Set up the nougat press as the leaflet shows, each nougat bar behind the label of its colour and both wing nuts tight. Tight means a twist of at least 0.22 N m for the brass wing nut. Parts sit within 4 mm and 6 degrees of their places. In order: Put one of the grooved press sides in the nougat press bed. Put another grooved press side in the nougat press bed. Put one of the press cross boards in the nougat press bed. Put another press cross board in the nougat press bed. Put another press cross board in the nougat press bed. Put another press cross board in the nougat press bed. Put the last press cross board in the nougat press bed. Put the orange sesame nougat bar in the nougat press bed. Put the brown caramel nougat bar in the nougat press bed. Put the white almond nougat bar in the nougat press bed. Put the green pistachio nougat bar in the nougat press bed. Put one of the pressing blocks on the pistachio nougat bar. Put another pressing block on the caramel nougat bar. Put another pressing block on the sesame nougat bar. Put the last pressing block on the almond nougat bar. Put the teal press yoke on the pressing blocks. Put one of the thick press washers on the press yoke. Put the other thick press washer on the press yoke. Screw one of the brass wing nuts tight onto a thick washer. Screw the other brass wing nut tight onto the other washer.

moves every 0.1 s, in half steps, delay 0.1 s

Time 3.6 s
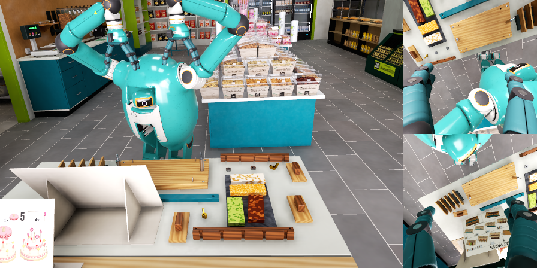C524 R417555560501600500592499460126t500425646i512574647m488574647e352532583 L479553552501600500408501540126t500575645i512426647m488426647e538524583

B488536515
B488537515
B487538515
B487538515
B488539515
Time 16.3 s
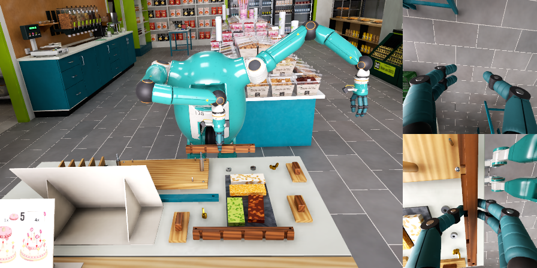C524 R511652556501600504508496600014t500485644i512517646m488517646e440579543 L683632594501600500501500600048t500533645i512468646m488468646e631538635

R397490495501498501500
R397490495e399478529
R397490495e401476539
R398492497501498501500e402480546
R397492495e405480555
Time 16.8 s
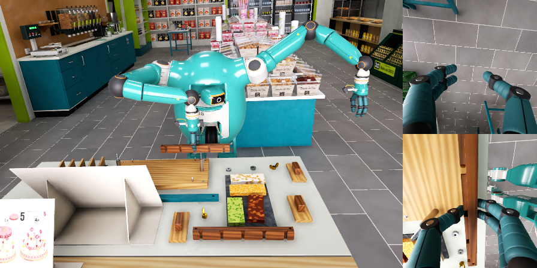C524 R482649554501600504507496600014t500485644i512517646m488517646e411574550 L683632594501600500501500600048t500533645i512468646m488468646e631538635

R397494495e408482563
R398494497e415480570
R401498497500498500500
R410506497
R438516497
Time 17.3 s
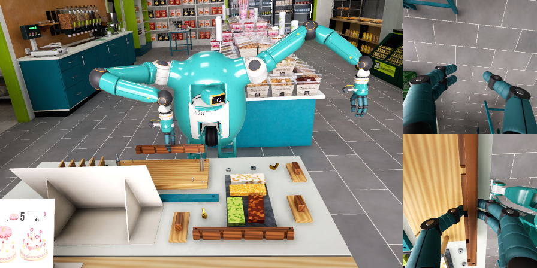C524 R454649553501600504505496600014t500485644i512517646m488517646e386569569 L683632594501600500501500600048t500533645i512468646m488468646e631538635

R467524498
R487516499
R497506500500500503500
hold
hold
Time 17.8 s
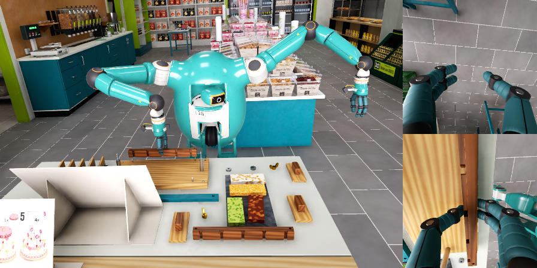C524 R448652553501600504505496600014t500485644i512517646m488517646e381570575 L683632594501600500501500600048t500533645i512468646m488468646e631538635

hold
R500502497500498500500
R501508496
R501510496503498500500
R503510497
R501510499
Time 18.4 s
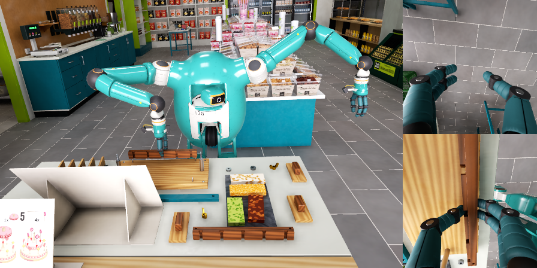C524 R448654552500600505504495600014t500485644i512517646m488517646e381571574 L683632594501600500501500600048t500533645i512468646m488468646e631538635

R500510500
R499510501
R500510500
R500510500
R500512500
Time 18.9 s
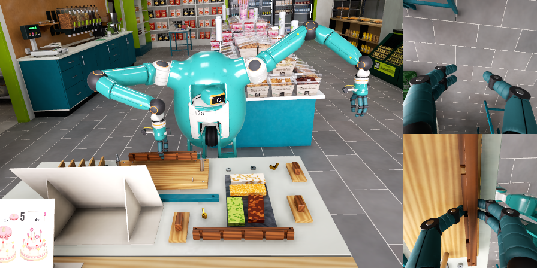C524 R448657552500600506504494600014t500485644i512517646m488517646e382573573 L683632594501600500501500600048t500533645i512468646m488468646e631538635

R500512500t500529484i500473486m500474487
R500510500
R500510500
R500508500
hold
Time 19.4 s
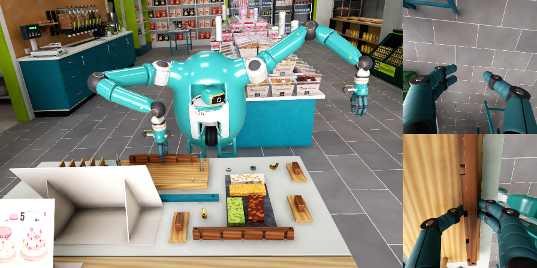C524 R448660552500600506504494600014t500485644i512517646m488516646e382575573 L683632594501600500501500600048t500533645i512468646m488468646e631538635

hold
Rt500521490i500481492m500481492 L493500490500514500500
R501500499t500506497i500494498m500494498 L485502479500530500500
R501498499t500499500i500501500m500501500 L475504469500544500500
R501494499t500498500i500502500m500502500 L470504462500554500500
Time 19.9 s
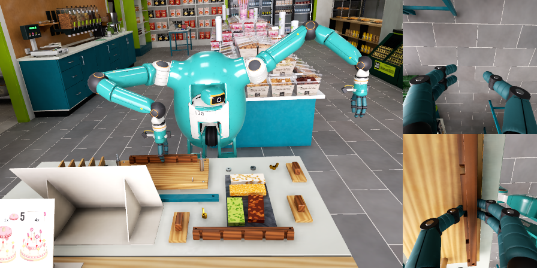C524 R448660552500600505504495600015t500484644i512517646m488516646e382575573 L682633593501600500508500600048t500533645i512468646m488468646e631538635

R500474500t500498500i500503500m500503500 L468504459500560500500
R494452497500504500500t500496500i500504500m500504500 L468504459500560500500e506510500
R470438487499522501500t500490500i500509500m500509500 L466504460501560499500e507512499
R446436477499542501500i500507500 L466504460501560499500
R427442469499552501500 L466504460500560500500
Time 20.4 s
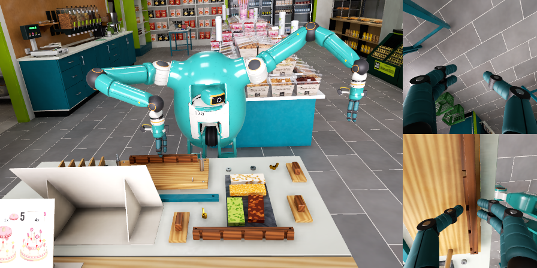C524 R445651550500600505511495599028t500477645i512523646m488523646e380570576 L673634581502600499562499578048t500533645i512468646m488468646e632540634

R415448463499556501500e474460559 L468504459500562500500
R412454463500556503500 L468504459503562500500
R414456462497554503500 L468504459501560499500
R411460462497554503500t500499501 L466508457500560500500
R410462460497554503500 L468504459500560500500
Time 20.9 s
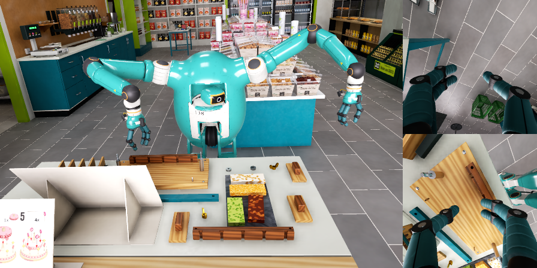C524 R423637541501600503559497581039t500472645i512528646m488528646e373561591 L663635570502600499595498530048t500533645i512468646m488468646e634542631

R414468462497552503500 L466504460501558499500
R420476464497546503500 L468504459501560499500
R442498476496534501500 L468504459500560500500e510520482
R469516486499520501500 L468504459500560500500e510522482
R486514494499508501500 L468504459501560499500
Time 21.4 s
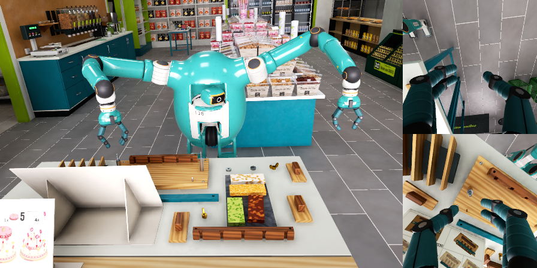C524 R402630531501600500588499547040t500471646i512528646m488528646e370559598 L654636559502600498596497473048t500533645i512468646m488468646e637546626

R497504497 L468504459501560499500
L468504462501560499500
L468504459500560500500
L468504459500560500500
L468504459500560497500
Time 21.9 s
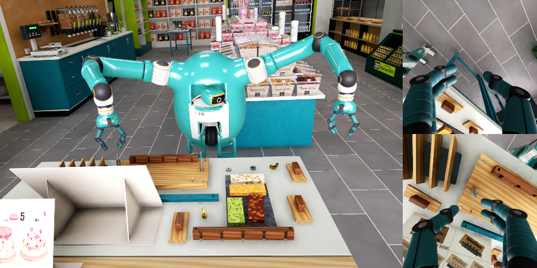C524 R400632530500600499590500544040t500471646i512528646m488528646e370560597 L645637547502600497566497425048t500533645i512468646m488468646e639551618

L468504459500560497500
L465504459501560499500
L466506460501560499500
L468506459501560499500
L468504459501560499500
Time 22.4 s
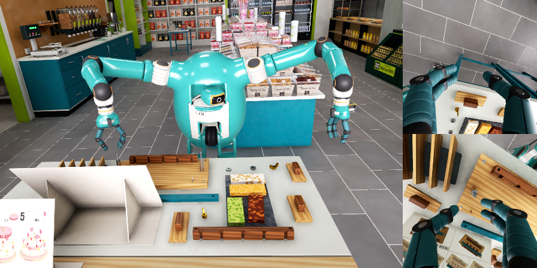C524 R400632530500600499590500544040t500471646i512528646m488528646e370560597 L636638536502600497513496401048t500533645i512468646m488468646e640556609

L468504459501562499500
L466504460500560497500
L468504459500560497500
L468504459501560499500
L468504459501560499500e490512459
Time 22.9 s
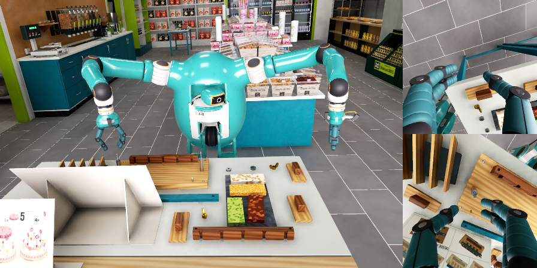C524 R400632530500600499590500544040t500471646i512528646m488528646e370560597 L627639525502600496456498410048t500533645i512468646m488468646e639562598

L466504460500560497500
L466504460500560497500
L466506460501562499500
L468504459501560499500
L468504459500560497500
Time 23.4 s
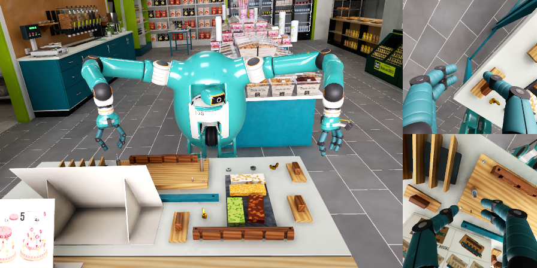C524 R400632530500600500590500544040t500471646i512528646m488528646e370560597 L618640514502600496414499449048t500533645i512468646m488468646e636567587

L468504459500560497500
L468504459500560497500
L466504460501560499500
L466504460503562497500
L468504459501562496500
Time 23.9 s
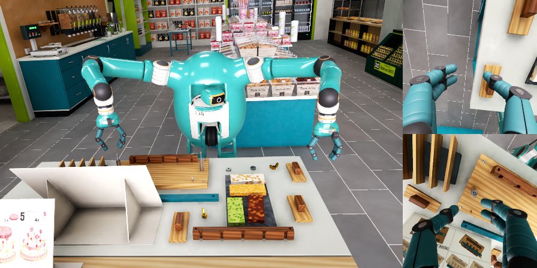C524 R400632530500600499590500544040t500471646i512528646m488528646e370560597 L609641502501600496400501504048t500533645i512468646m488468646e631572575

L468506459500560497500
L468506462500560497500
L466506460500562497500
L468506459500560497500
L469510460501560496500e462506462
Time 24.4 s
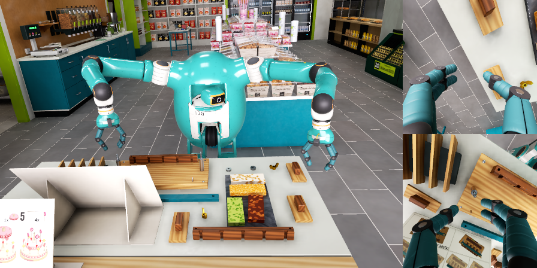C524 R400632530500600499590500544040t500471646i512528646m488528646e370560597 L600643491502600495419504559048t500533645i512468646m488468646e623576564

L468510462501560496500
L469512463500558497500
L473516467500554497500
L482522476500540497500
L490526487500524497500
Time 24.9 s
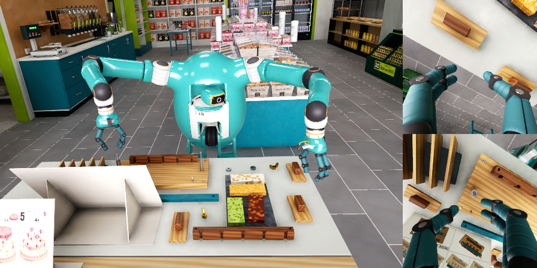C524 R400632530500600499590500544040t500471646i512528646m488528646e370560597 L593646481502600495458505591048t500533645i512468646m488468646e612579555

L497518497501512499500
hold
hold
hold
B501500499
B505499490
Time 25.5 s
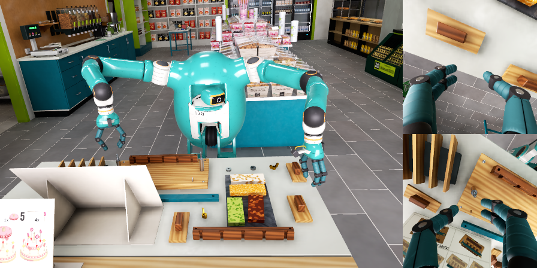C524 R400632530500600499590500544040t500471646i512528646m488528646e370560598 L591649479503600495474505596048t500533645i512468646m488468646e610581553

B513497475
B523495459
L497502494500500500500 B530494446
L497504494 B535493437
B536492435
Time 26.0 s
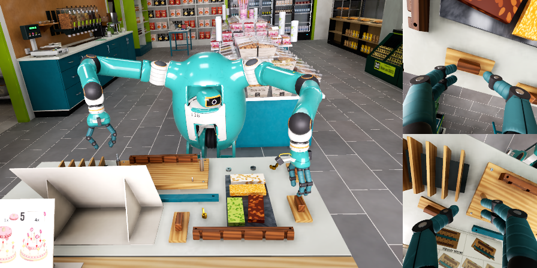C524 R387632534500600499594500534040t500471646i512528646m488528646e365560604 L570649461502600495485505599048t500533645i512468646m488468646e598581533

R499500501 B533493439
B528494447
B521495460
B513497477
hold
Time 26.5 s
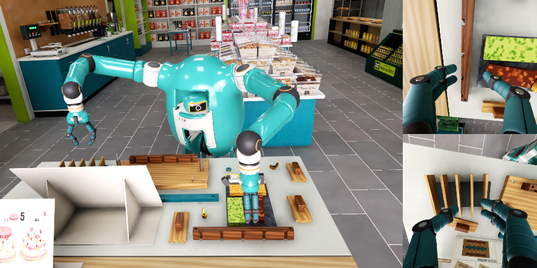C524 R363632544500600500599500513040t500471646i512528646m488528646e357560618 L527650434501600495506505600048t500533645i512468646m488468646e569581499

hold
hold
hold
hold
hold
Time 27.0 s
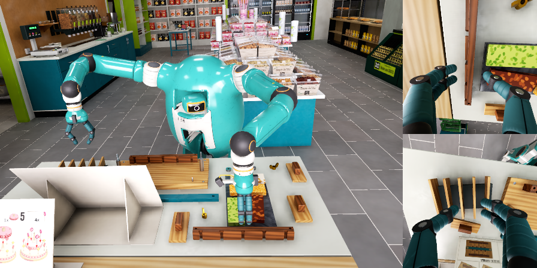C524 R362632546500600499599500512040t500471646i512528646m488528646e356560619 L524649434500600494507506600048t500533645i512468646m488468646e567581497

hold
hold
R482508496t500506500i500496501m500496501 L497512500t500495500i500505500m500505500
R460518489500500497500 L494528497501500501500
R445526481501500493500i500496500m500495500 L494540497t500495500
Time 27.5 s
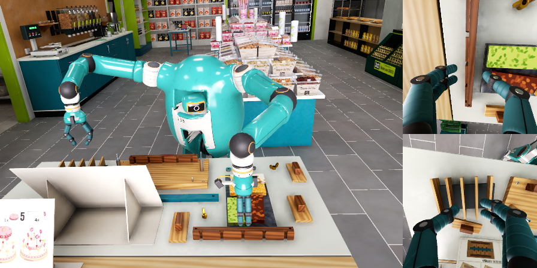C524 R359633545500600500599500512036t500474646i512526647m488527647e356560619 L524651433500600495507505600043t500531645i512470646m488470646e567582497

R431530476501500493500t500504499i500496499 L497546497500498503500t500495500i500505500m500505500
R424536477500500494500t500501500i500498500 L500546500t500495500
R421540477500500494500 L500542500500500503500t500495500i500504500m500504500
R428540479500500494500t500499500 L500532500t500495500i500504500m500504500
R438542480500500497500 L499524501t500495500i500504500m500504500
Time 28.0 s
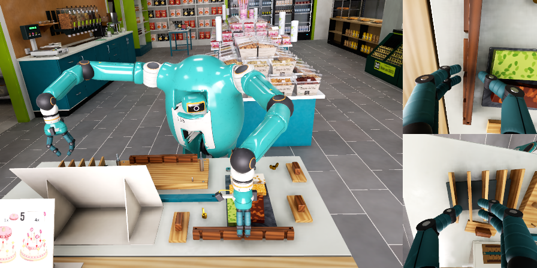C524 R339643538507600501599493512028t500477646i512522647m488523647e356567609 L523663433498600495506505600030t500523645i512477646m488477646e565588496

R459540487 L500512500t500495500i500504500m500504500
R480534494500500500500 Lt500495500i500504500m500504500
R493518499 Lt500495500i500504500m500504500
Lt500499500i500500501m500499500
Lt500488495i500509497m500509497
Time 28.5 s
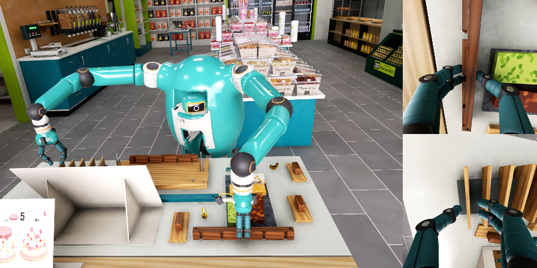C524 R332651536509600501599491512029t500477645i512522647m488523647e356574601 L523665433498600495506505600020t500518646i512481647m488481647e564590497

R500500500 Lt500476487i500519492m500519492
L500494500t500468481i500527487m500526488
L500486500500498500500i500526488
L499472501500492500500m500526488
L496462504500484500500t500470483i500526488
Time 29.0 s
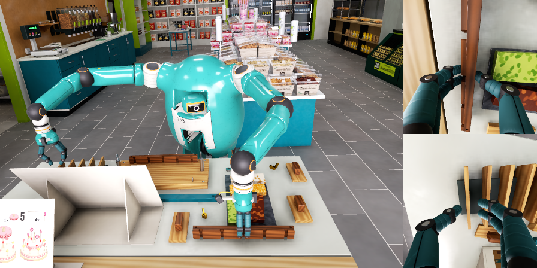C524 R332651536509600501599491512029t500477645i512522647m488523647e356574602 L523663433498600495505505600016t500515644i512482646m488482646e564589497

L490454510500472500500
L482452518500460500500
L470458527500454500500
L465466535500454500500
L462472538501454501500
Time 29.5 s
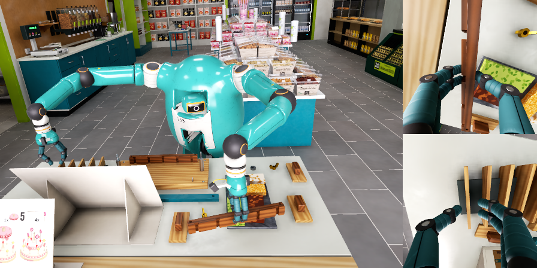C524 R332651536509600501599491512029t500477645i512522647m488523647e356574602 L518652438500600495472505596016t500515644i512482646m488482646e567583497

L460480539501454501500
L456484541500452500500
L456488544500452500500
L456492544501452501500
L457494542501454501500
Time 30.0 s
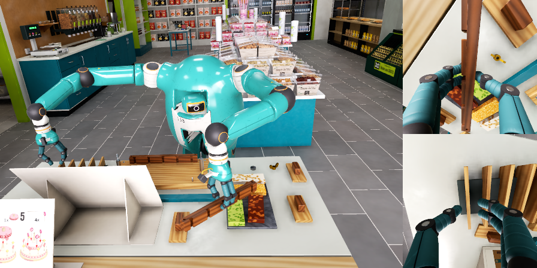C524 R332651536509600501599491512029t500477645i512522647m488523647e356574602 L507647449502600496433504574016t500515644i512482646m488482646e566580496

L457496542501454501500
L456498544501452501500
L455498542501452501500
L455498542501452499500
L456498544501452499500e472496494
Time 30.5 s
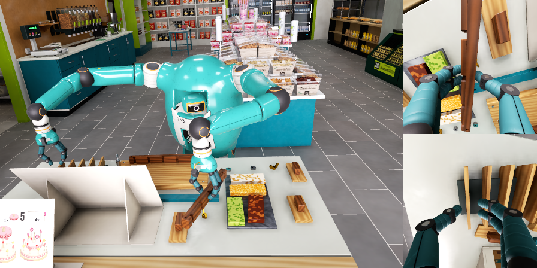C524 R332651536509600501599491512029t500477645i512522647m488523647e356574602 L494646461502600498408503538016t500515644i512482646m488482646e561580495

L456500544500454500500e475496497
L456498544501454501500e475500497
L456498544501452501500
L456500544500452500500
L456498544500454500500
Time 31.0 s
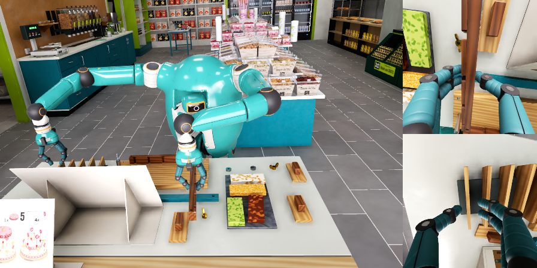C524 R332651536509600501599491512029t500477645i512522647m488523647e356574602 L482647473503600500400503494016t500515644i512482646m488482646e553580494

L456498544501452501500
L456500544501452501500
L457498542500454500500
L457498542500454500500
L457498542500452500500
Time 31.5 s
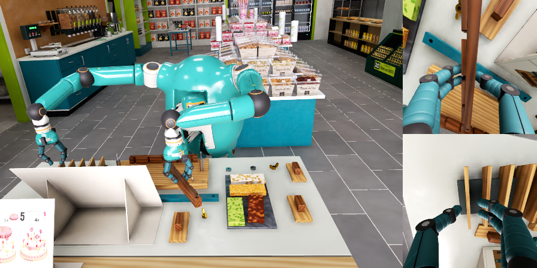C524 R332651536509600501599491512029t500477645i512522647m488523647e356574602 L470646485503600502413503452016t500515644i512482646m488482646e544582493

L456498544500452500500
L456500544501454501500
L456500544501454501500
L456500544500452500500
L457502542500452500500
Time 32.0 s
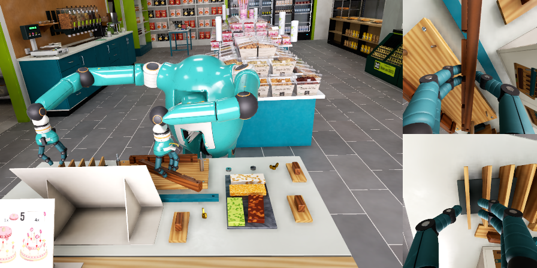C524 R332651536509600501599491512029t500477645i512522647m488523647e356574602 L458646497501600504442504418016t500515644i512482646m488482646e533583494

L456504544501452501500t500471484i500527487
L457504542501454501500
L459506541500456500500
L465512538500460500500
L477520525499470501500
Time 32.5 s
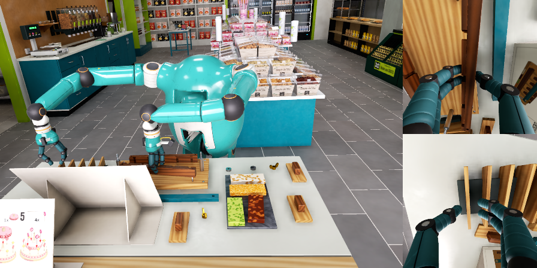C524 R332651536509600501599491512029t500477645i512522647m488523647e356574602 L448648508500600504479504402016t500515644i512482646m488482646e522585497

L489524511499482501500
L496516504501492501500
hold
L500500500500500500500
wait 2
L503502500501500499500
